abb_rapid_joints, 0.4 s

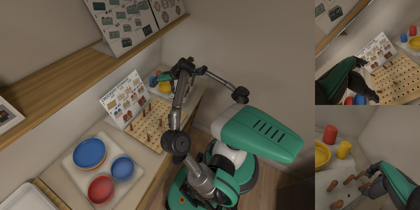R joints 29 83 -11 89 50 -70 49, 510 -619 1018, 9 -10 -99, 69 -71 14, 36, tips 15 22 125, 23 72 126, 6 73 126, -10 40 66, -21 39 60. L joints 137 5 -80 65 -91 101 -121, 485 -58 1326, 0 0 -100, -100 0 0, 96, tips 15 12 123, 21 -106 124, 4 -106 125, -13 -107 122, -28 -104 102. Torso joints 247. Base. Camera 190 495 1895, 34 -56 -75, -83 -55 4
T_ROB_R: MoveAbsJ [28.6,83.0,-10.7,89.4,50.1,-70.3,49.2], vmax, fine, tool0;
T_ROB_R: g_MoveTo 35.6;
T_ROB_R: Set_thumb [15.2,21.6,124.8];
T_ROB_R: Set_index [23.2,71.8,125.6];
T_ROB_R: Set_middle [6.4,72.5,125.8];
T_ROB_R: Set_ring [-9.9,40.1,66.2];
T_ROB_R: Set_little [-21.3,39.0,59.8];
T_ROB_L: MoveAbsJ [137.2,5.3,-80.1,64.5,-91.4,100.8,-120.7], vmax, fine, tool0;
T_ROB_L: g_MoveTo 96.0;
T_ROB_L: Set_thumb [15.1,12.0,123.1];
T_ROB_L: Set_index [21.1,-105.7,124.2];
T_ROB_L: Set_middle [4.0,-106.2,125.3];
T_ROB_L: Set_ring [-12.5,-106.9,121.5];
T_ROB_L: Set_little [-28.1,-104.4,102.2];
Set_torso [247.4];
Set_base [0.0,0.0,0.0];

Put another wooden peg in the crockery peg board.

T_ROB_R: MoveAbsJ [24.3,85.8,-9.6,83.3,53.2,-65.4,48.8], vmax, fine, tool0;
T_ROB_R: g_MoveTo 36.0;
T_ROB_R: Set_thumb [15.4,21.6,124.8];
T_ROB_R: Set_index [22.7,72.3,125.7];
T_ROB_R: Set_middle [6.2,72.8,125.7];
T_ROB_R: Set_ring [-9.9,40.1,66.5];
T_ROB_R: Set_little [-21.0,39.0,60.1];
T_ROB_L: MoveAbsJ [137.2,5.3,-80.1,64.6,-91.4,100.8,-120.7], vmax, fine, tool0;
